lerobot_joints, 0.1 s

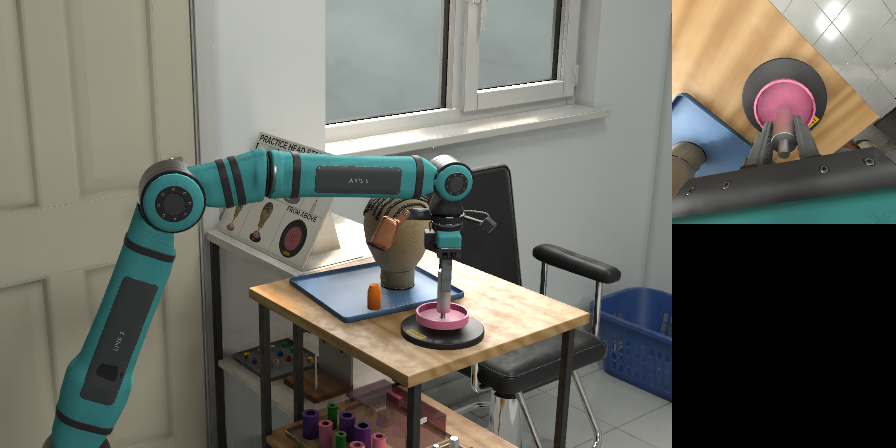R joints 16 17 78 0 85 -166, 799 -215 111, 0 0 -100, -50 -87 0, 27. Camera -308 -1720 817, 47 83 -30, 87 -49 0
{"j1.pos": 16.2, "j2.pos": 16.8, "j3.pos": 77.6, "j4.pos": -0.2, "j5.pos": 85.4, "j6.pos": -166.4, "grip.pos": 25}

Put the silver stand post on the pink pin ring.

{"j1.pos": 16.2, "j2.pos": 16.7, "j3.pos": 77.6, "j4.pos": -0.2, "j5.pos": 85.4, "j6.pos": -166.5, "grip.pos": 0}
